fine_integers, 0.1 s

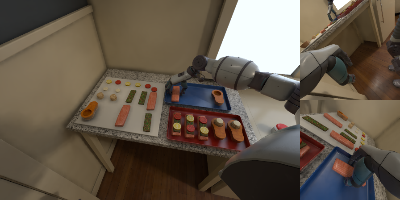R 640 -469 926, 0 -1 -100, 59 81 -1, 54, tips 21 20 153, 30 94 154, 5 94 155. L 271 244 787, 5 -6 -100, -49 87 -8, 35, tips 22 -30 153, 30 -85 155, 6 -86 154. Base. Head -25 46. Camera 112 -34 1541, 63 -29 -72, -42 -91 0
64031,-46852,92564,9635,29821,-144,5391,2101,1978,15314,3025,9419,15446,535,9401,15460,27068,24409,78673,-7981,30069,-1164,3489,2179,-3024,15311,2982,-8534,15499,605,-8573,15438,0,0,0,-4341,8036

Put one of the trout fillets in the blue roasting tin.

64073,-46762,94064,9629,29824,-147,5452,2096,2026,15315,3019,9390,15442,635,9601,15460,27092,24398,78645,-7981,30069,-1165,3467,2171,-3037,15311,3056,-8599,15421,604,-8554,15431,4,-1,2,-4330,8032
